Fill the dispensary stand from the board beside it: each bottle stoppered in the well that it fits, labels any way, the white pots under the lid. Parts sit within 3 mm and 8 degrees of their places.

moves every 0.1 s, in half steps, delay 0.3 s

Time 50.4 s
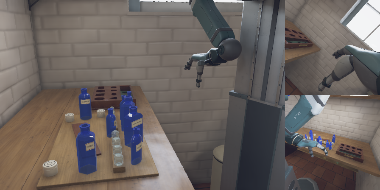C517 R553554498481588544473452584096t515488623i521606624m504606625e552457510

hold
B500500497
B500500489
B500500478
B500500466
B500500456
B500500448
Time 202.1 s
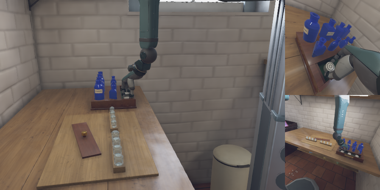C517 R480584519491599487439505579022t515521625i515573625m507544571e514444499

R500492500m500500501
R500484500
R500476500
R500472500
R502482499
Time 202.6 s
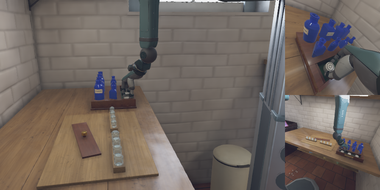C517 R480584519491599486439505579021t515522625i515572625m507544573e514443499

hold
hold
hold
hold
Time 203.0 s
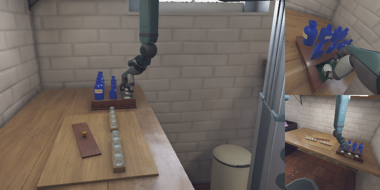C517 R480578519490599487439505579021t515522625i515572625m507543574e513438499

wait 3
R499490498t500504499i500497499
R500478496t501506499i501494499m500500497
R496458490500498500500t500503500i500498500m499500500
R493442481500496500500t500504500i500497500m500500498
R489436462500492500500t500498500i500502500m500500502
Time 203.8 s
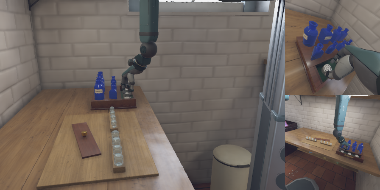C517 R480577519491599486439505579019t515523624i515571625m507543574e513437499

R483440442500488500500i500501500
R473456422501484502500
R470476408499480503500
R466492399498478501500
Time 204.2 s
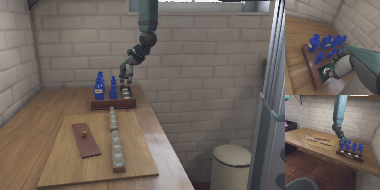C517 R478565513491599486435505576015t515526624i516569625m506543573e512426496

R466504394498476501500
R465508390499474503500
R465510390499474503500
R466510392499474503500
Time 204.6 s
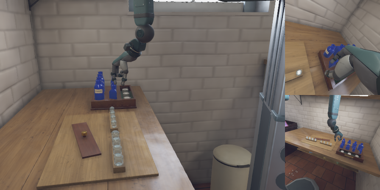C517 R472560493492598485424504565018t515524624i516570625m506543574e506420485

R465510393499476503500
R463508391498476504500
R465508390498476504500
R466510392499476503500
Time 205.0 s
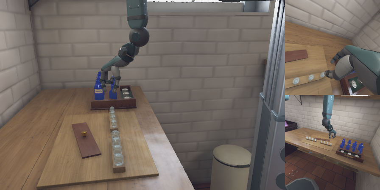C517 R465562471493598483413502549018t515524624i516570625m506543574e499422470

R467514393498476501500
R470522398498478501500
R472528409498482504500
R479536428498486501500
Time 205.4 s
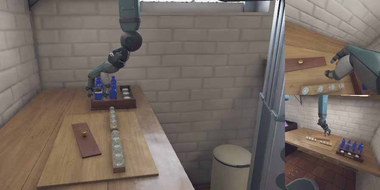C517 R458565448495598481405501533018t515524624i516570625m506543574e495425453

R485540448498490501500
R490534469498494501500
R497524483
hold
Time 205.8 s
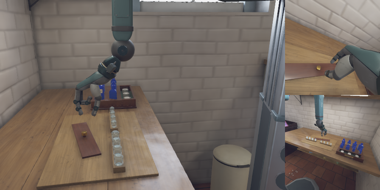C517 R452572431497598480402501520018t515524624i516570625m506543574e494432440

R501502497
hold
hold
R497518495501498502500
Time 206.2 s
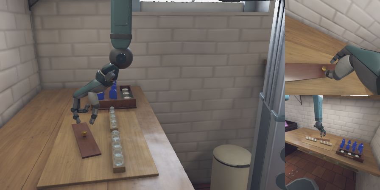C517 R451576427497598479402500519018t515524624i516570625m506543574e494438437

R494536490501496502500
R494542487
R496538490500498500500
R500522496
hold
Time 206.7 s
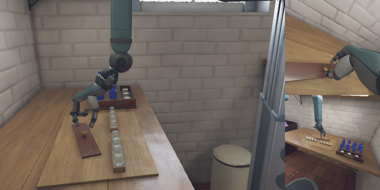C517 R451580426496598480401500517018t515524624i516570625m506543574e494442437

R500500500
hold
Rt500504500i500496500
hold
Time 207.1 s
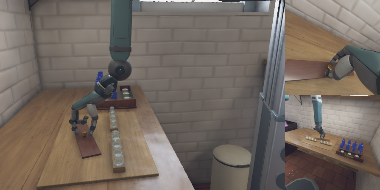C517 R450585425496598480401500516018t515524624i516570625m506543574e495447436

Rt500504500
Rt500503500i500496500
Rt500503500
Rt500503500i500496500
Rt500503500i500496500
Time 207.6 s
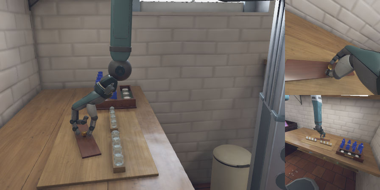C517 R450585425496598480401500516012t516528624i516566625m506543574e495447436

Rt500503500i500496500
Rt499503500i500496500
Rt500501499i500498499
Rt500505498i500495498m500500497
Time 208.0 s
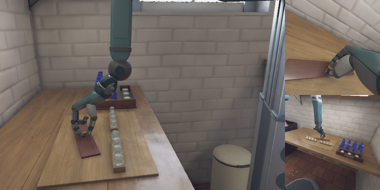C517 R450585425496598480401500516007t516531624i516562625m506543574e495447436

hold
Rt501506499i501495499m500500497
Rm500500497
Rm500500497
Rt500505499m500500497
hold
R499500503m500500497
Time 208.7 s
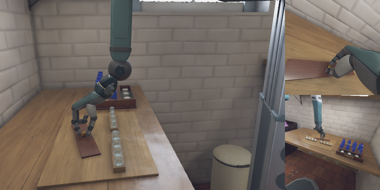C517 R450585425496598480401500516005t516532624i516560625m507544570e495447436

R495496510506496499500
R490494518511490498500
R483496527517484497500
R479498531521480499500
R479498534522478501500
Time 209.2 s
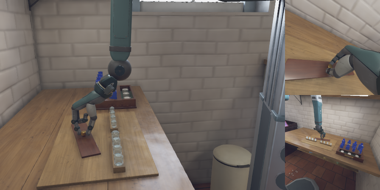C517 R450585426497598481401500515005t515532624i516560625m507544567e495447436

R480498536522478501500
R480498536522478501500
R480500533522478501500
R482500535522478501500
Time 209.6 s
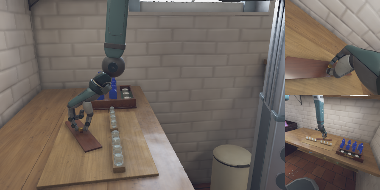C517 R446584432499600495400499501005t515532624i516560625m507544566e495446440

R480500536521478504500
R482500535522478505500
R482500535522480505500
R481500538520480506500
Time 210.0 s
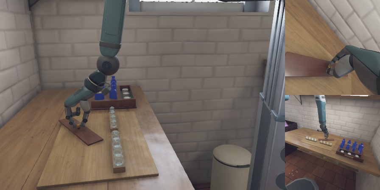C517 R442584439499600509401500486005t515532624i516560625m507544566e495447443

R481500538521482508500
R484500531519484507500
R488498522513490506500
R496490512507496503500
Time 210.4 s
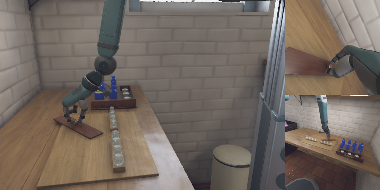C517 R437584448492596526405500469005t515532624i516560625m507544566e495449447

R500478504
R501454502
R501432502
R502414508
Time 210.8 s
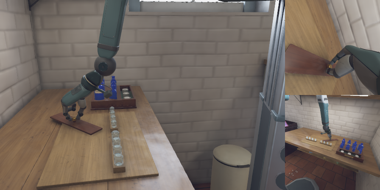C517 R434583454485593534408500461005t515532624i516560625m507544566e495450449

R507406515499504498500
R512408528499508498500
R519416542499510498500
R529432559499514498500
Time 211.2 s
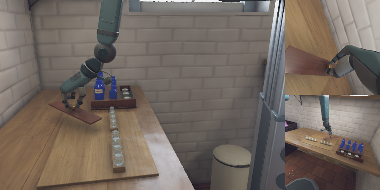C517 R434570454485593534408499461005t515532624i516560625m507544566e494436449

R537450576497520499500
R542470587496524498500
R544486595496524498500
R545496599497526499500t501505499m500501499
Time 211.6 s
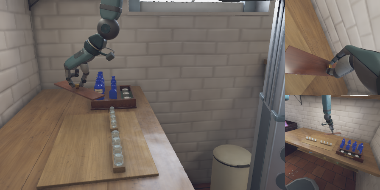C517 R439552463488593534405500468005t515532624i516560625m507544566e496417454

R547502600497528499500
R548504602497528499500
R548506602497528499500
R550506601497528499500
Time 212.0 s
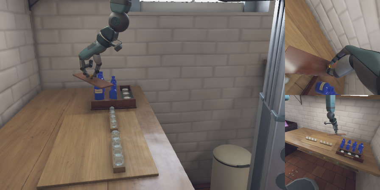C517 R448548482495594533401499486005t515532624i516560625m507544566e500412466

R550506601497528499500
R550508601497528499500
R549510599497528499500
R547520596497526499500
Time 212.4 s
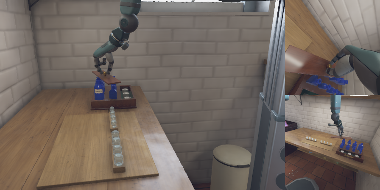C517 R459549503501595530400499507006t516532624i516560625m507545565e505412480

R544532590498524501500
R538548577498520501500
R532560563498518501500
R523566545498512501500
